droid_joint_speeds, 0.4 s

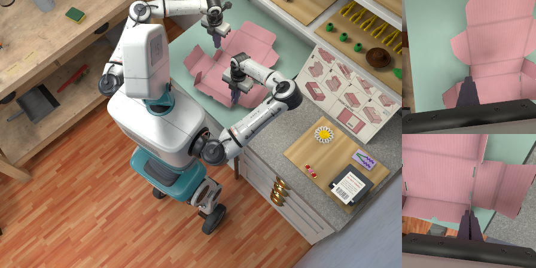R joints 108 22 -121 103 -67 67 -111, 385 -89 50, -17 0 -99, -1 -100 0, 2. L joints 104 19 -113 69 -70 78 -135, 563 127 105, 0 0 -100, -1 -100 0, 0. Torso joints 397. Base. Camera -258 -545 1530, 26 30 -92, 58 -81 -10

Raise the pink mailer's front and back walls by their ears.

[0.00, 0.00, 0.00, 0.00, 0.00, 0.00, 0.00, 1.00, -0.04, 0.00, -0.01, 0.00, -0.02, -0.04, 0.01, 1.00, 0.000, 0.000, 0.000, 0.000]
